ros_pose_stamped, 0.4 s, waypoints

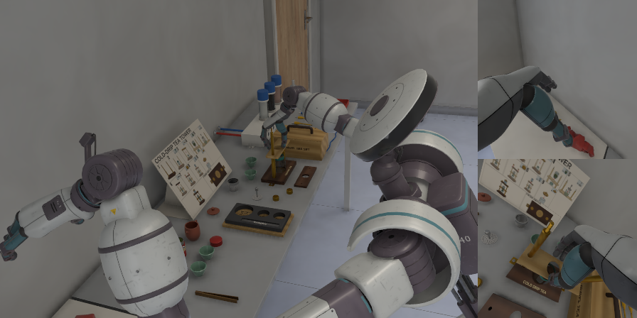R 717 -828 152, -12 -1 -99, 99 1 -12, 45, tips 22 26 153, 34 91 155, 9 90 155. L 755 506 603, 54 -33 -77, -53 -85 0, 119, tips 21 14 152, 30 -130 154, 6 -130 154. Base. Camera 27 1123 1189, 36 -80 -47, -93 -37 -8
right_pose: {position: {x: 0.7172, y: -0.8281, z: 0.1521}, orientation: {x: -0.701, y: -0.711, z: 0.044, w: 0.040}}
right_gripper: {position: 0.0445}
right_thumb: {thumb_x: 0.0221, thumb_y: 0.0256, thumb_z: 0.1535}
right_index: {index_x: 0.0337, index_y: 0.0908, index_z: 0.1551}
right_middle: {middle_x: 0.0093, middle_y: 0.0904, middle_z: 0.1547}
left_pose: {position: {x: 0.7553, y: 0.5062, z: 0.6027}, orientation: {x: 0.906, y: -0.257, z: 0.324, w: 0.093}}
left_gripper: {position: 0.1190}
left_thumb: {thumb_x: 0.0214, thumb_y: 0.0135, thumb_z: 0.1519}
left_index: {index_x: 0.0299, index_y: -0.1296, index_z: 0.1536}
left_middle: {middle_x: 0.0058, middle_y: -0.1301, middle_z: 0.1545}
base: {forward: 0.0000, left: 0.0000, turn_left: 0.000}

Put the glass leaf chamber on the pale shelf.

right_pose: {position: {x: 0.7596, y: -0.8196, z: 0.2074}, orientation: {x: -0.701, y: -0.711, z: 0.041, w: 0.039}}
right_gripper: {position: 0.0642}
right_thumb: {thumb_x: 0.0216, thumb_y: 0.0141, thumb_z: 0.1535}
right_index: {index_x: 0.0338, index_y: 0.1016, index_z: 0.1552}
right_middle: {middle_x: 0.0094, middle_y: 0.1023, middle_z: 0.1548}
left_pose: {position: {x: 0.7552, y: 0.5063, z: 0.6028}, orientation: {x: 0.906, y: -0.257, z: 0.325, w: 0.093}}
base: {forward: 0.0001, left: 0.0002, turn_left: 0.000}
